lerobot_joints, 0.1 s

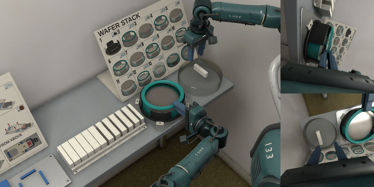R joints 100 51 -97 79 -84 91 -139, 535 -333 1041, 1 1 -100, 24 97 1, 44. L joints 54 -1 -97 89 -29 -79 4, 494 -146 951, 96 -25 -13, 13 -4 99, 6. Torso joints 429. Base. Camera 83 564 1920, 42 -52 -74, -79 -61 -2
{"right_j1.pos": 99.7, "right_j2.pos": 50.7, "right_j3.pos": -96.9, "right_j4.pos": 78.7, "right_j5.pos": -84.0, "right_j6.pos": 91.2, "right_j7.pos": -138.6, "right_grip.pos": 40, "left_j1.pos": 54.2, "left_j2.pos": -0.8, "left_j3.pos": -97.2, "left_j4.pos": 89.1, "left_j5.pos": -29.4, "left_j6.pos": -78.6, "left_j7.pos": 4.3, "left_grip.pos": 5, "t1.pos": 429.1, "forward.pos": 0.0, "left.pos": 0.0, "turn_left.pos": 0.0}

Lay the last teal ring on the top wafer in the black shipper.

{"right_j1.pos": 99.7, "right_j2.pos": 50.7, "right_j3.pos": -96.9, "right_j4.pos": 78.7, "right_j5.pos": -84.0, "right_j6.pos": 91.2, "right_j7.pos": -138.6, "right_grip.pos": 40, "left_j1.pos": 54.0, "left_j2.pos": -0.9, "left_j3.pos": -97.3, "left_j4.pos": 88.7, "left_j5.pos": -29.7, "left_j6.pos": -78.5, "left_j7.pos": 4.5, "left_grip.pos": 0, "t1.pos": 429.1, "forward.pos": 0.0, "left.pos": 0.0, "turn_left.pos": 0.0}
